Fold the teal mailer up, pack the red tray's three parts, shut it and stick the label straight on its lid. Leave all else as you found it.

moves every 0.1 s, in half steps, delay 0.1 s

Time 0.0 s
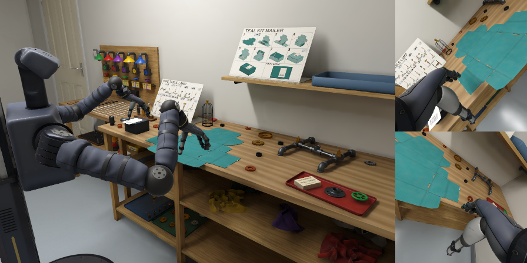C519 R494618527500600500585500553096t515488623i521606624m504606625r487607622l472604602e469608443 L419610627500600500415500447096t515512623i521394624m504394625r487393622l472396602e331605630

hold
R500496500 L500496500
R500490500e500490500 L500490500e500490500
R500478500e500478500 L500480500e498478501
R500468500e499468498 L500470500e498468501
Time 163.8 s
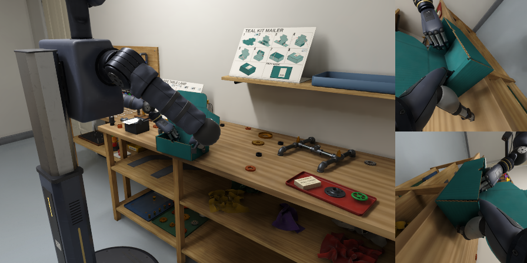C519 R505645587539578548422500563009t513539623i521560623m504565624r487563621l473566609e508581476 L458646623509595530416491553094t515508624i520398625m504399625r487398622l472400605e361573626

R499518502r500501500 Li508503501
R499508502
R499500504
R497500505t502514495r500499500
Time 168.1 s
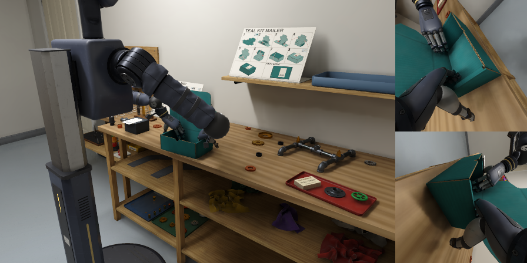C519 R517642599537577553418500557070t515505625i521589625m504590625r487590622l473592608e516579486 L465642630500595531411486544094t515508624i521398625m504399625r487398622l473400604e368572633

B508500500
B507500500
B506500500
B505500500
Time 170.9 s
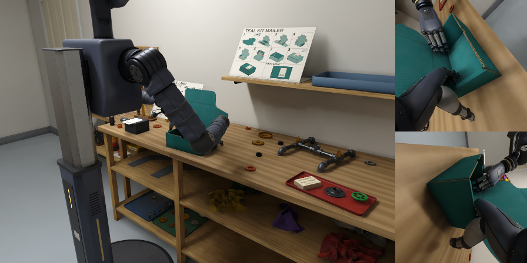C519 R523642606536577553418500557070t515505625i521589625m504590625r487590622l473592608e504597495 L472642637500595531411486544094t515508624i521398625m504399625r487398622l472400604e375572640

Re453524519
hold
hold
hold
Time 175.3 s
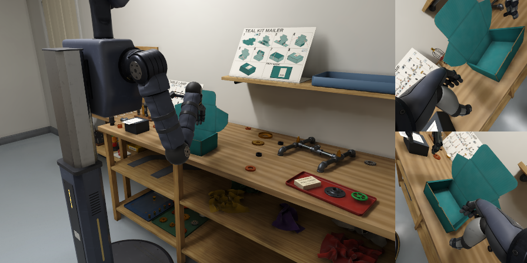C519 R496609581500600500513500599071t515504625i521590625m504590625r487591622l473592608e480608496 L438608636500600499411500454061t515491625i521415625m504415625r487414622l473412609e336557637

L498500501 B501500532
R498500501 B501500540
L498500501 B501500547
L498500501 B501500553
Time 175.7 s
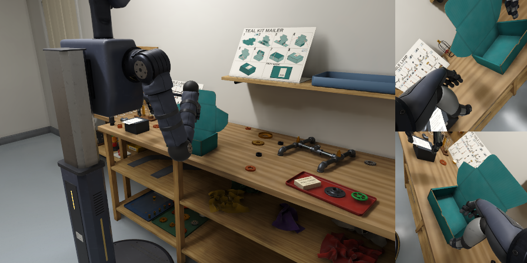C519 R489609591500600500502500600071t515504625i521590625m504590625r487591622l473592608e483608503 L426608640500600499417500445061t515491625i521415625m504415625r487414622l473412609e326556631

B502500559
R498500501 B502500564
B502500570
L498500501 B502500574
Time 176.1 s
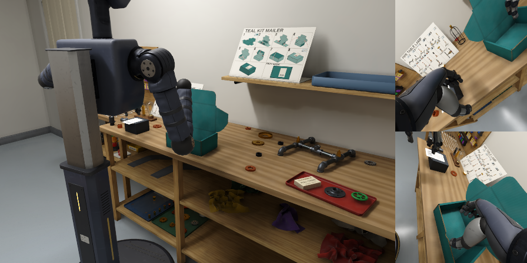C519 R475609605500600500485500599071t515504625i521590625m504590625r487591622l473592608e485608517 L404609642500600499428500431061t515491625i521415625m504415625r487414622l473412609e309556617

B502500578
B502500581
B503500584
B503500585
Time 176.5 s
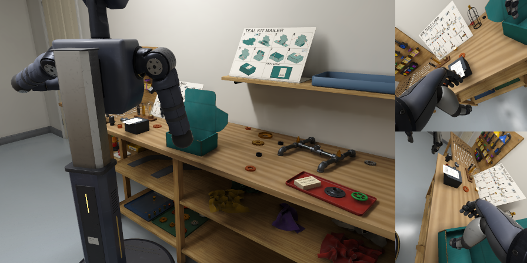C519 R457609618500600499465500594071t515504625i521590625m504590625r487591622l473592608e484608536 L380609640500600500443500418061t515491625i521415625m504415625r487414622l473412609e289556593

B503500585
B502500585
R500498500 B502500585
B502500583
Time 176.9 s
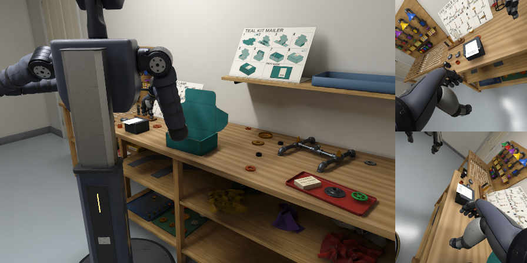C519 R428609630500600499440501580071t515504625i521590625m504590625r487591622l473592608e478608556 L348609629501600500469500405061t515491625i521415625m504415625r487414622l473412609e275556563

B503500580
B503500577
B502500573
B502500569
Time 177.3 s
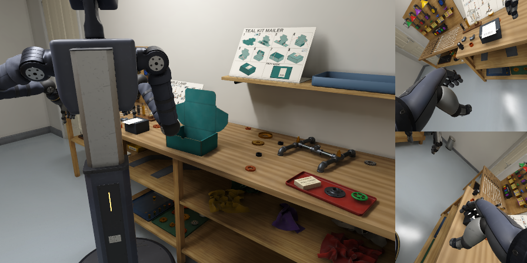C519 R402609633500600499423501564071t515504625i521590625m504590625r487591622l473592608e467608573 L324609614501600500492500400061t515491625i521415625m504415625r487414622l473412609e269556532

R501500498 L501498498 B502500563
B502500557
B502500550
B501500543
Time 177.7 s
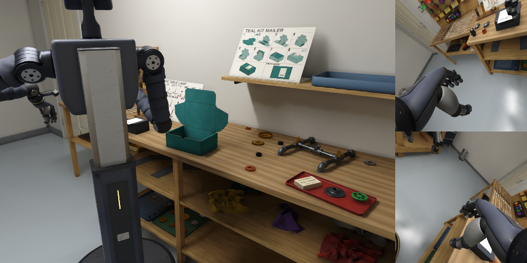C519 R382609631500600500413500549071t515504625i521590625m504590625r487591622l473592608e457608584 L309608598501600500510500400061t515491625i521415625m504415625r487414622l473412609e270556506

R502500501 L501500502 B501500536
L502500501 B501500529
B501500521
B500500513
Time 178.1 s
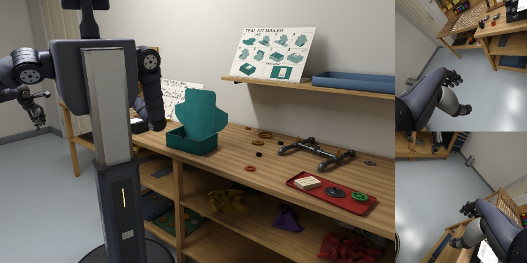C519 R371609629500600500408500540071t515504625i521590625m504590625r487591622l473592608e450608590 L302608589501600500520500402061t515491625i521415625m504415625r487414622l473412609e272556492

R502500501 L501500502
B494500499
B484500496
B473500494
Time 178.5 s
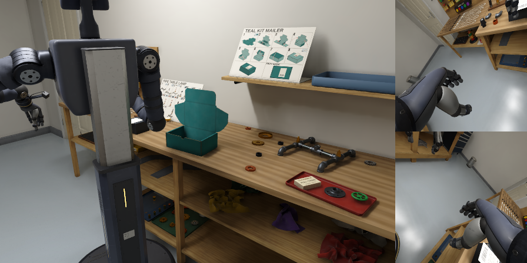C519 R371609628501600499408501539071t515504625i521590625m504590625r487591622l473592608e449608591 L302609587501600500521500402061t515491625i521415625m504415625r487414622l473412609e274556489

B463500492
B454500491
B446501489
B440501488
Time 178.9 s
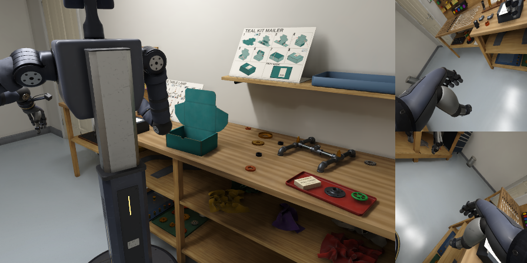C519 R382609614500600500408501540071t515504625i521590625m504590625r487591622l473592608e457608578 L312609574501600500519500402061t515491625i521415625m504415625r487414622l473412609e281556478

B435501489
B432501490
L501498498 B431501489
B431501489
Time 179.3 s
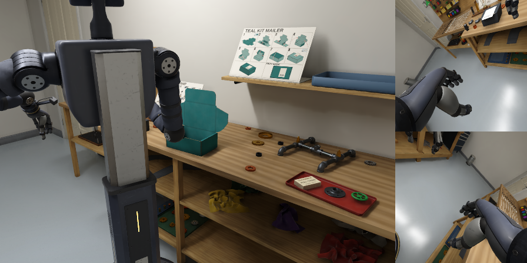C519 R400609591500600500410500544071t515504625i521590625m504590625r487591622l473592608e474608553 L329608554501600500516500401061t515491625i521415625m504415625r487414622l473412609e293556460

B433501490
B438501490
B444501491
B450500492
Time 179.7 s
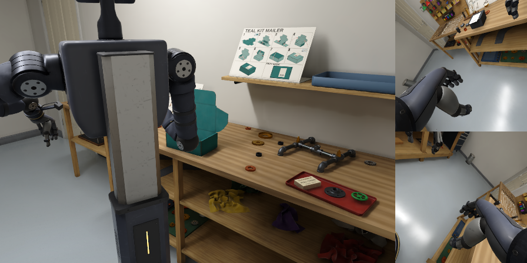C519 R416608567500600500412500547071t515504625i521590625m504590625r487591622l473592608e489608526 L344608532500600500512500401061t515491625i521415625m504415625r487414622l473412609e306557440

B458500494
B469500495
B479500495
B490500498
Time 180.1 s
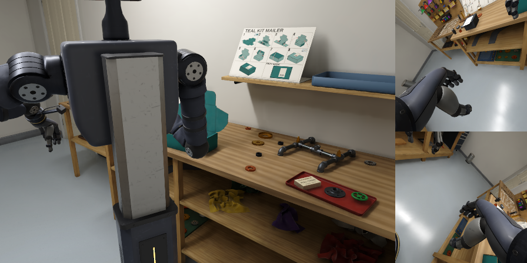C519 R426608553500600500412500548071t515504625i521590625m504590625r487591622l473592608e499608509 L353608519500600500511500401061t515491625i521415625m504415625r487414622l473412609e314557426

hold
hold
R516502514500502500500 B500500500
R540502524500504500500
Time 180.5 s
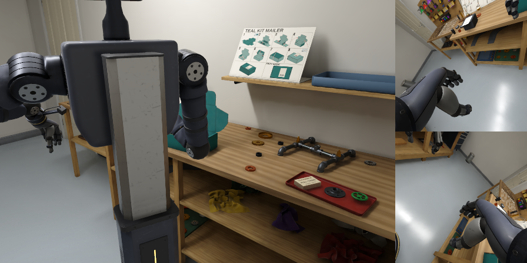C519 R426609553500600500413500548071t515504625i521590625m504590625r487591622l473592608e500608506 L353609519501600500510500401061t515491625i521415625m504415625r487414622l473412609e315557424

R568502537500508500500
R587506551500510500500
R596506552500510500500
R599508543500510500500e560488483
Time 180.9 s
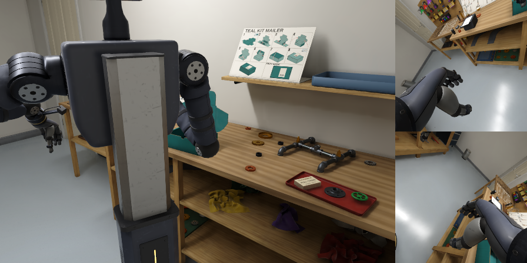C519 R442610561500600500416500554071t515504625i521590625m504590625r487591622l473592608e509606507 L354608519501600500510500401061t515491625i521415625m504415625r487414622l473412609e315556424

R602506532500512500500e559488473
R605506521500512500500e559486467
R608506514500510500500e560484461
R608506509499510498500e557484457
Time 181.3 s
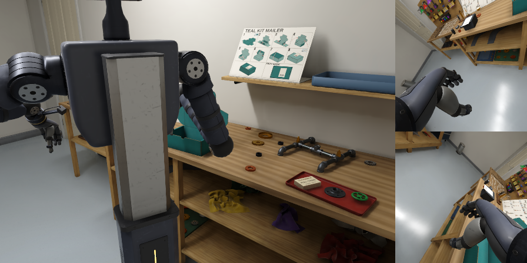C519 R463611568499600500420500560071t515504625i521590625m504590625r487591622l473592608e522604502 L353608519501600500510500401061t515491625i521415625m504415625r487414622l473412609e315556424

R608506501499512498500
R606508491501512498500
R604508479502512499500
R602506470500512500500e529484425
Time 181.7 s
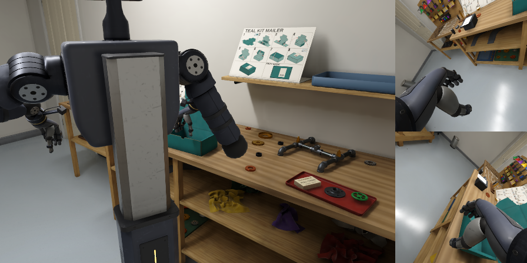C519 R486612567500600500425500567071t515504625i521590625m504590625r487591622l473592608e534600491 L353608519501600500510500401061t515491625i521415625m504415625r487414622l473412609e315557424

R599506460498512499500e520484422
R597508454499512498500e513482420
R599508452499512498500e508478417
R598508450500512500500e503478422
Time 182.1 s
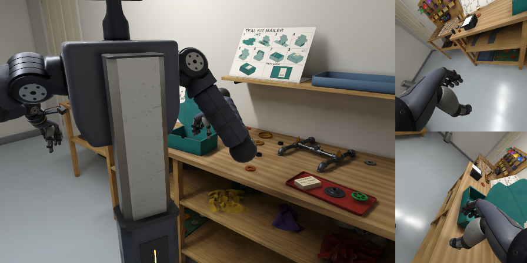C519 R505614560500600500431500572071t515504625i521590625m504590625r487591622l473592608e538596474 L353608519501600500510500401061t515491625i521415625m504415625r487414622l473412609e315557424

R598508450500512500500e501476429
R598508450499512498500e499478436
R598508450498512499500
R598508450498512501500
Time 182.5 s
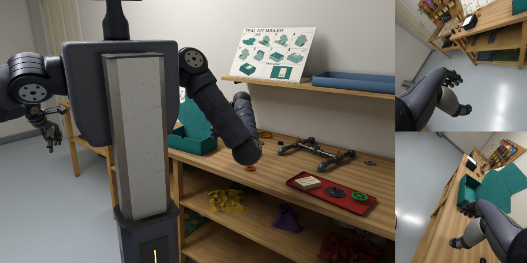C519 R529615548500600500438500579071t515504625i521590625m504590625r487591622l473592608e539591458 L354608519501600500510500401061t515491625i521415625m504415625r487414622l473412609e315557424

R598508450500512500500
R598508450499512498500
R596508450499512498500
R596508450500514500500
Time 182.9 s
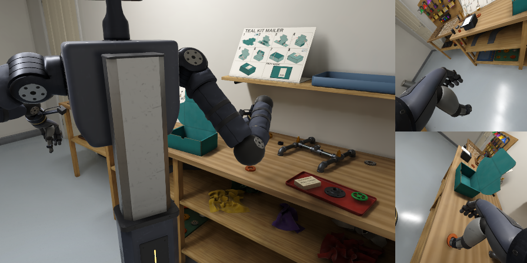C519 R550617538500600500446500584071t515504625i521590625m504590625r487591622l473592608e539586448 L353608519501600500510500401061t515491625i521415625m504415625r487414622l473412609e315557424

R598508450500514500500
R598508450498512499500
R598508450498512499500
R598506450499512498500
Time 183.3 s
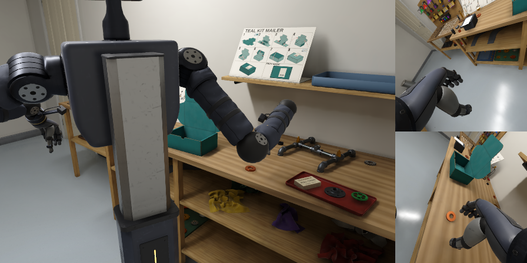C519 R571619527500600499454500589071t515504625i521590625m504590625r487591622l473592608e540582444 L353608519501600500510500401061t515491625i521415625m504415625r487414622l473412609e315557424

R598506448500512500500
R596508450500512500500
R594514451499512498500
R590522452499510498500
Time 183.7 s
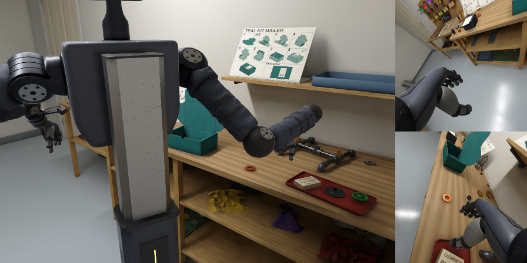C519 R591620516499600500462500593071t515504625i521590625m504590625r487591622l473592608e545578444 L353608519501600500510500401061t515491625i521415625m504415625r487414622l473412609e315557424

R583538456499508498500
R572552461
R552554469
R533544478
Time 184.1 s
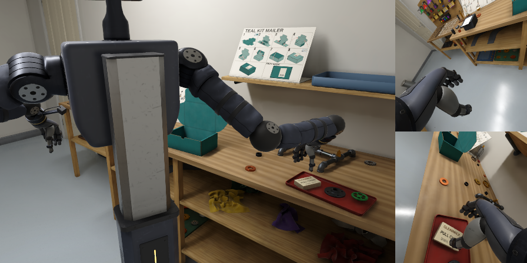C519 R608629507500600500467500594071t515504625i521590625m504590625r487591622l473592608e550575449 L354608519501600500510500401061t515491625i521415625m504415625r487414622l473412609e315557424

R516524489
R505508496
hold
hold
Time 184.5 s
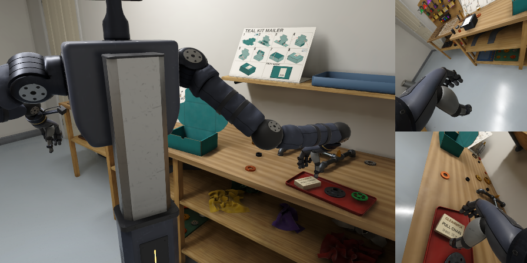C519 R611633505500600500467500594071t515504625i521590625m504590625r487591622l473592608e552575453 L353608519501600500510500401061t515491625i521415625m504415625r487414622l473412609e315557424

R498514501500494500500
R496530499500488500500
R494546500501486502500
R494554500500490500500
